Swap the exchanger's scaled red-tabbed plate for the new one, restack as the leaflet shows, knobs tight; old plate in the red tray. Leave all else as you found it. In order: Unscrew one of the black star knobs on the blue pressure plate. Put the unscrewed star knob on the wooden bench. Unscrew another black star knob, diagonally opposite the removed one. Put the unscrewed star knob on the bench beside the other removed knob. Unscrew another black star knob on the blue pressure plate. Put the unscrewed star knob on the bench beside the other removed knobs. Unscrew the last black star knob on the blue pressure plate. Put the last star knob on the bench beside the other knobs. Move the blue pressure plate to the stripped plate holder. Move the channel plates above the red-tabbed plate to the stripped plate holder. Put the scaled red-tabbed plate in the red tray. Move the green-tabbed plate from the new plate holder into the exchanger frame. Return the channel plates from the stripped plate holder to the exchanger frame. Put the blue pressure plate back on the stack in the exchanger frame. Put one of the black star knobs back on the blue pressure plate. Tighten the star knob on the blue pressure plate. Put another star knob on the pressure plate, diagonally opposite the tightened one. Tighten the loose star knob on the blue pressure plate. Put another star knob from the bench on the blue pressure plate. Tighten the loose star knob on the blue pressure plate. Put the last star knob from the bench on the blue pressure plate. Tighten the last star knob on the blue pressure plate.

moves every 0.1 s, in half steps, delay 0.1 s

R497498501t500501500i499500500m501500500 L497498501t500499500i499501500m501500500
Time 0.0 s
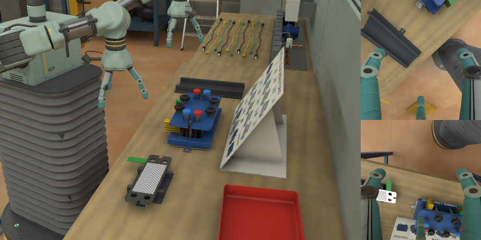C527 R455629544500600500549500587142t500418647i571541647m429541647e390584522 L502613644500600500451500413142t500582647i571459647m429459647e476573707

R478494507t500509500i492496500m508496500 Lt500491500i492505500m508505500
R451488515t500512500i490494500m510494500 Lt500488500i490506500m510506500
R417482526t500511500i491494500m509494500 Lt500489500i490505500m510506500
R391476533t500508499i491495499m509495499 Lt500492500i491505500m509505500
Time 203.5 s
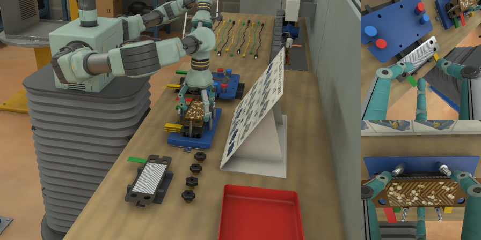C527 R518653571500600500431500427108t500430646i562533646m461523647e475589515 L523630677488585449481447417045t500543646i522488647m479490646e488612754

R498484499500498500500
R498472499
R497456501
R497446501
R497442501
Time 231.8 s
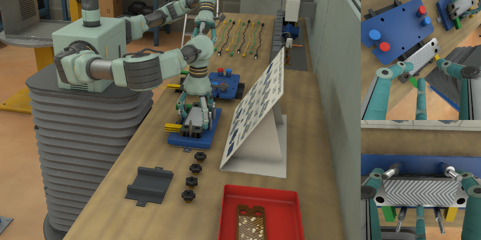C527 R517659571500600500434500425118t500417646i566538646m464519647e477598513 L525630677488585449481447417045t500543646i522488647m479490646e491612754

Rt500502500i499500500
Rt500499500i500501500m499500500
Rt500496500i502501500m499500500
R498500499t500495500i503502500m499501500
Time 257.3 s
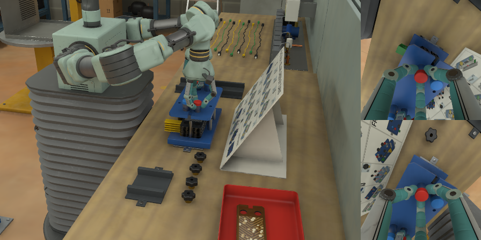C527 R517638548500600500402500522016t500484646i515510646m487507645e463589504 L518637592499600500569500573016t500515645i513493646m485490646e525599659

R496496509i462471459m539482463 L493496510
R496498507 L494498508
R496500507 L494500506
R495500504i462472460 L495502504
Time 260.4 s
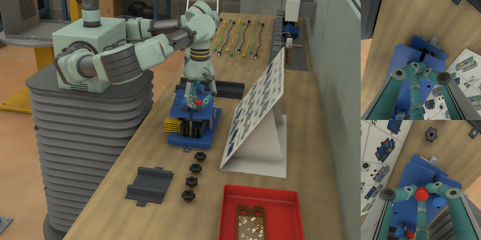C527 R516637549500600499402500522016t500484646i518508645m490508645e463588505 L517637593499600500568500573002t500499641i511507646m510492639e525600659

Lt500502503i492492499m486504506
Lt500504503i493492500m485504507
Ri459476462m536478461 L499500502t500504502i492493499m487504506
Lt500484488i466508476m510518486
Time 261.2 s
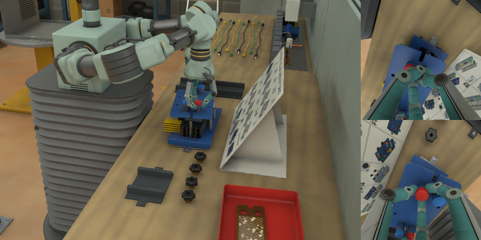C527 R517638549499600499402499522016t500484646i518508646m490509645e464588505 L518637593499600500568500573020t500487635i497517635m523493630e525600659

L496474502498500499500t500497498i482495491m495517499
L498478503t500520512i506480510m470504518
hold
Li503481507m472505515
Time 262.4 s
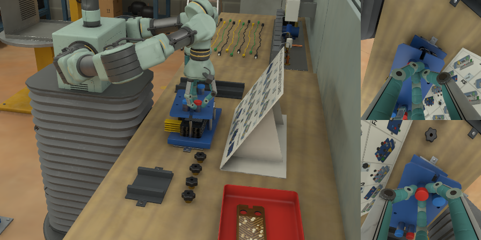C527 R517637549499600499402499522016t500484646i518508646m490509645e464588505 L517634593500600500568500573001t500501645i512506647m508493640e524597660

Li489494498m490505504
Lt500501500
Li489494497
L495498504i492498497m492500504
L493498503500498500500t500509502i498495499m487496505
L489496502500496500500t500522503i509488501m476490507
L487496501500494500500t500526502i517483501m470486506
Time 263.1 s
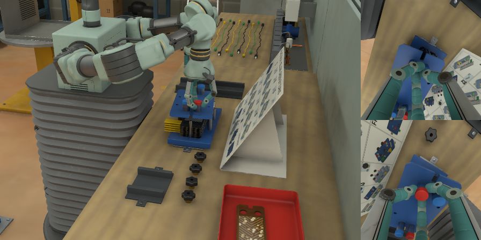C527 R517637549499600499402499522016t500484646i518508646m490509645e464588505 L517634593500600500568500574006t500508646i513504646m499490643e524597659

L486494500500492500500t500523501m475493503
L487496501i509487500m485498501
L487496501500494500500t500505500
Rt499534475i460474463m537480461 L487496501500494500500t500501500m497501500
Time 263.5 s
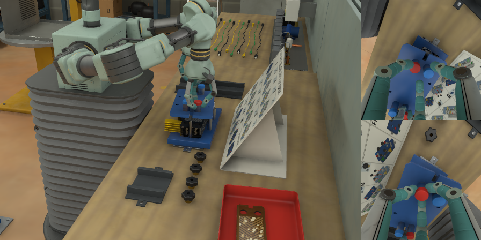C527 R517637549499600499402499522016t500484646i518508646m490509645e464588505 L515633593500600500565500576044t500531647i527487647m475484647e524597659

L486496500498492499500
L486494500498492499500t500499500i499500500m500501500
L487496501500494500500m500501500
L487496501500494500500e498492496
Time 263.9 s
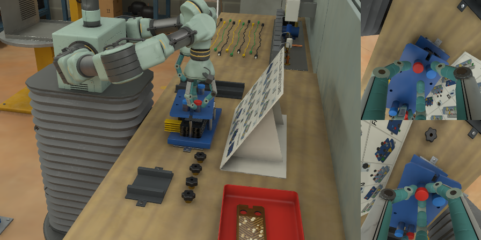C527 R517637549499600499402499522016t500484646i518508646m490509645e464588505 L513633592500600500562500579044t500530647i526485647m474485647e524598658

L490496501500494500500e497488498
L492496502
hold
hold
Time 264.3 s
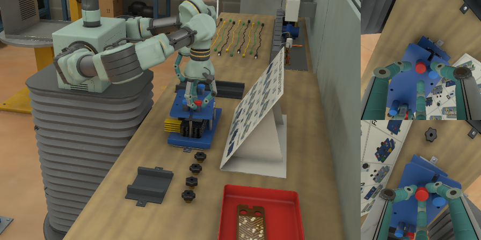C527 R517638549499600499402499522016t500484646i518508646m490509645e464588505 L512633592500600500559500580044t500530647i526486647m474485647e524596658

hold
L497508501
L497518498
L497528498
L498528499
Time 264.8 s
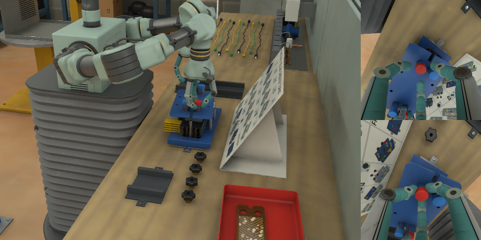C527 R517637549499600499402499522016t500484646i518508646m490509645e464588505 L512635592500600500559500580044t500530647i526486647m474485647e524598657

L499528502
L498526503
hold
hold
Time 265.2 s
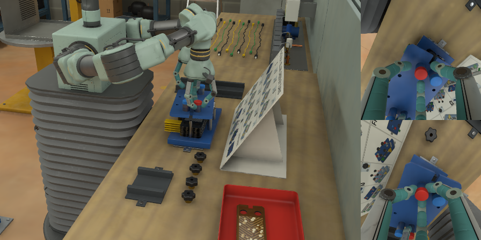C527 R517638549499600499402499522016t500484646i518508646m490509645e464588505 L512640591500600500559500580044t500530647i526486647m474485647e525602658

hold
Rt499534475i461473463m538480460
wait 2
Lt500494499i495503499m504502500
hold
Lt500494500i495503500m504502500
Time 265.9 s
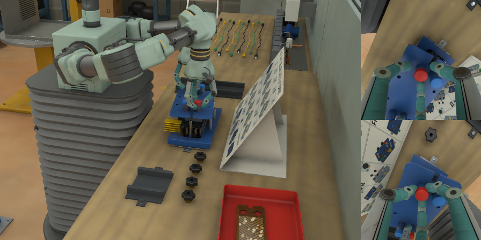C527 R517638549499600499402499522016t500484646i518507646m490509645e464588505 L512640591500600500559500580037t500526646i523487646m476486647e525602658

Lt500495500i496502500m504503500
Lt500496500i496502500m504503500
Lt500495500i495502500m504503500
Lt500495500i496502500m504502500
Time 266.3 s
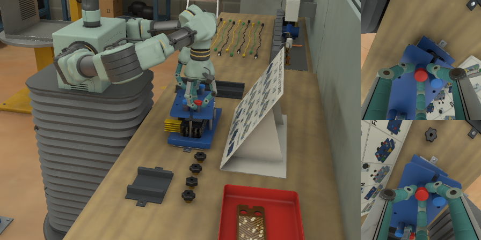C527 R517638549499600499402499522016t500484646i518507646m490509645e464588505 L512640591500600500559500580026t500521647i518490647m481489647e525602658

Lt500495500i496502500m504502500
Lt500500499i499500500m504502500
Lt500498499i498501499m501501499
Lt500486494i483510491m516509491
Lt500475487i470517479m528516480
Li471517479m528516480
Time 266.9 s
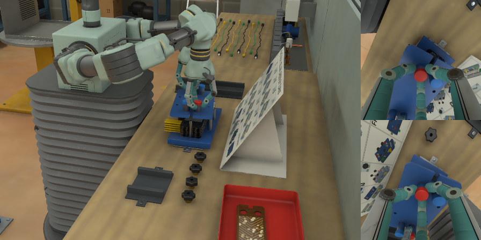C527 R517638549499600499403499522016t500484646i518507646m491509645e464588505 L512641591500600500559500580019t500517646i515491646m484491646e525602658

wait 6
L496492502
hold
L496492502501500498500
Lt500477486i470516478m529515480
Lt500474483i467518473m532517475
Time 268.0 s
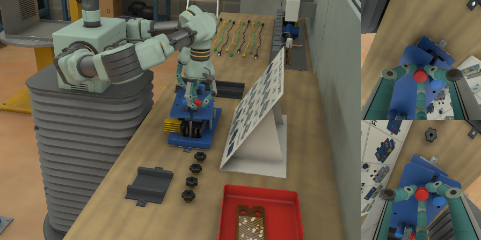C527 R517638549499600499403499522016t500484646i518507646m491509645e464588505 L512641591500600500559500580017t500516646i515492646m484492645e525602657

R495488504501498498500 Lt500471480i464520469m535518471
R495488504504498498500 Lt500470480i463521467m536519470
L499490502
R496486502504498498500 L499488502
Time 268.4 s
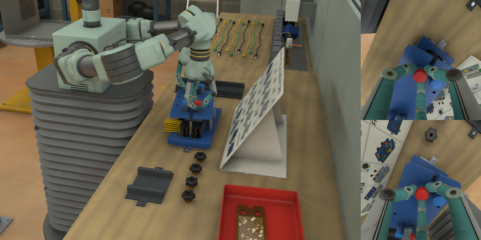C527 R517638549500600499402500522016t500484646i519507646m491509645e463589504 L512641591500600500559500581017t500515645i515492646m485492645e525602657

L497486501
R496488502 L497482501
L496480502
R496488502 L496478502
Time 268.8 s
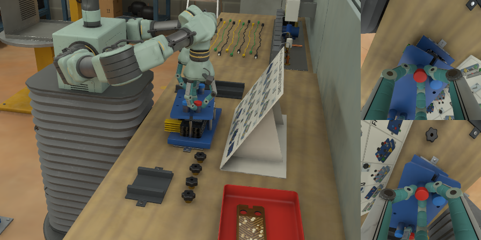C527 R517638548500600500402500522016t500484646i519507646m491509645e463589504 L512640591500600500559499581017t500515645i515492646m485492645e524601657

L496478502
R496488502501500498500 L499480502
R495488504501502498500 L502482504497502501500
R497488505501504498500 L505484503497504501500
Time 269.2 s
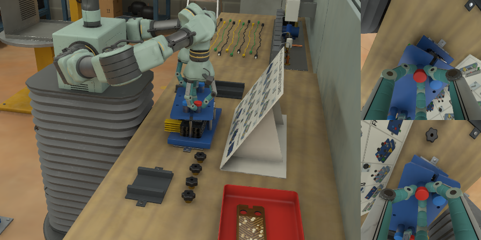C527 R517638548501600501402501522016t500484646i519507646m491509645e462589504 L512638591500600501559499580017t500515645i515491646m485491645e524600657

R496488507500506500500t499534475i460473462m537481461 L508486506497506501500
R497488508500506500500 L510488507500508500500t500472481i463521466m537519469
R497488508500506500500 L512482508500510500500
R497488508500508500500 L512482508500510500500
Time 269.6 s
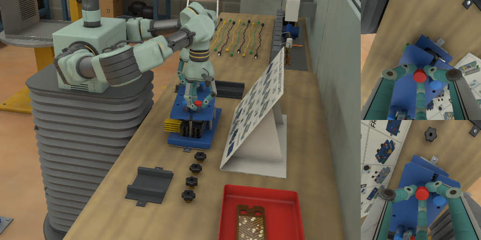C527 R517638548501600501403501525016t500484646i519507646m492509645e463589504 L514638591500600500561500579017t500514645i515491646m485491646e524599658

R497488508500508500500 L512482508498510499500
R496488509500508500500 L512486508498508499500
R496488509500506500500 L509488508498508499500
R497490508500504500500 L507490507500508500500
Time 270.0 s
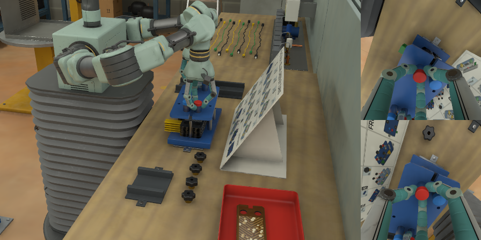C527 R517638549501600501405500531016t500484646i519507646m492509644e463589504 L516637592500600500566500575017t500514645i515491646m485491646e524598659

R496492507500502500500 L504492505
R497494505501502498500 L502494504
R497494505t499534475m536480462 L499494504497502501500
R497494505 L498496503
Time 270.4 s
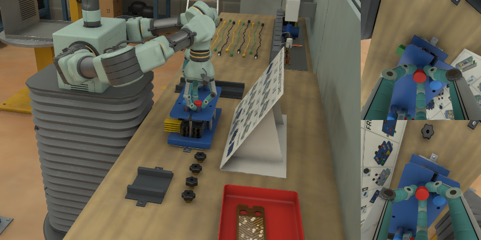C527 R517638550501600501406500533016t500484646i519507646m492509644e463590504 L518638593500600501568499573017t500514645i515491646m485491646e524598660

R497494505500498500500 Lt500473482i462521465m537520468
L498494503
hold
hold
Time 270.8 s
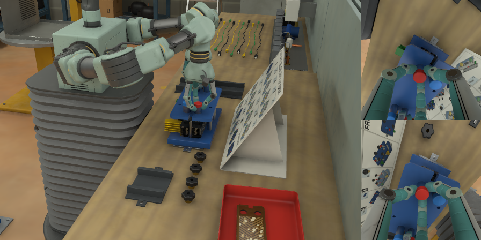C527 R517639550501600501406500534016t500484646i519507646m492509644e464590504 L518639593500600500568500573017t500514645i514491646m485491646e525599660

hold
R494490506 L495492504
L497494505
hold
L497492505
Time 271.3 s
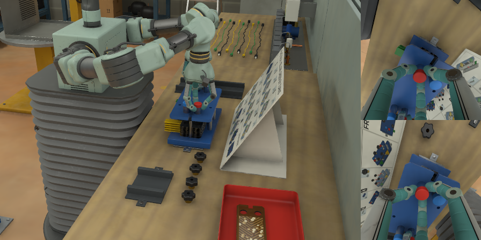C527 R517640550500600501406500534016t500484646i519507646m492509645e464591504 L518639593500600500569500573017t500514645i514491646m485491646e525599660

R497488505
hold
Lt500474483i462520465m538519468
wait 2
R497490505 L498490503
R497492505 L498492503
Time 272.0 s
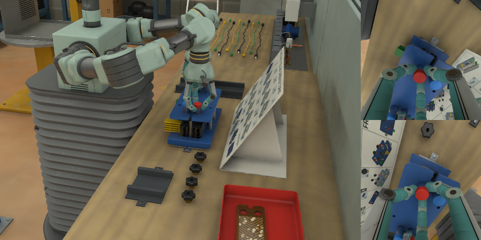C527 R517640550500600501406500534016t500484646i519507646m492509645e464591504 L518640593500600500569500573017t500514645i514491646m485491646e525599661

R497494505 L498496503
R497496505 L498498503
R495496504 L496498502
R495494504i459474461m535480463 L496496502
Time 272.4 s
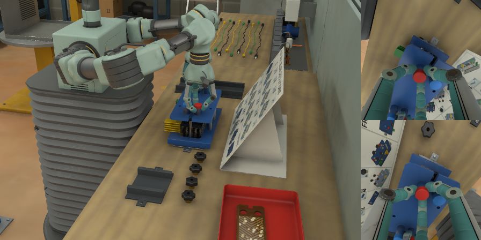C527 R517641550500600501406500534016t500484646i519507646m492509645e464591504 L518641593500600500569500573017t500514645i514491646m485491646e525600661

hold
hold
R497488505
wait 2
R497494505 L498494503
R495498504 L498500503
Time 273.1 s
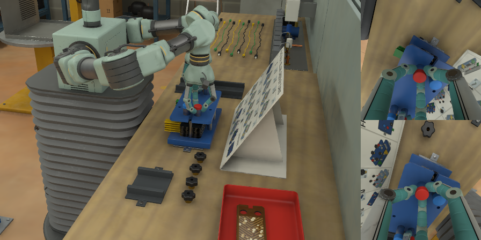C527 R517642550500600501406500534016t500484646i519507646m492509645e464592504 L518641593500600500569500573017t500514645i514491646m485491646e525601661

R495504504 L498506503
R495504504 L496508502t500474484m539518467
R497506505 L496506502
R497506505 L495506504
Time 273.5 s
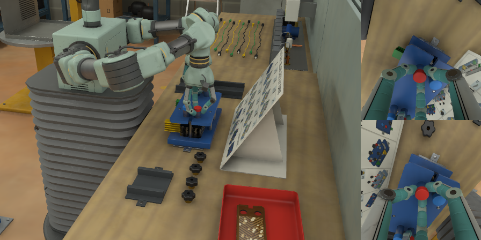C527 R517644550500600501406500534016t500484646i519507646m491509645e464593503 L518644593500600500568500573017t500514645i515491646m485491646e526603661

R497506505 L495506504
R497504505 L496506502
L498502503
hold
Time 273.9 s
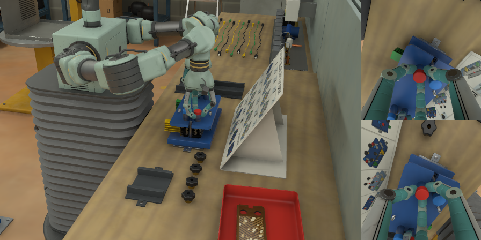C527 R517647550500600501406500534016t500484646i519507646m492509644e464595503 L518647593500600500568500573017t500514645i514491646m485491646e526605661

R495490504
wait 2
R495500504498500499500t500519490i476484485m521489485 L496500502t500487493i477511485m523510486
Rt500501500i499500500m501500500 Lt500501500i499500500m501500500
Rt500499500i501500500m499501500 Lt500502500i501499500m499499500
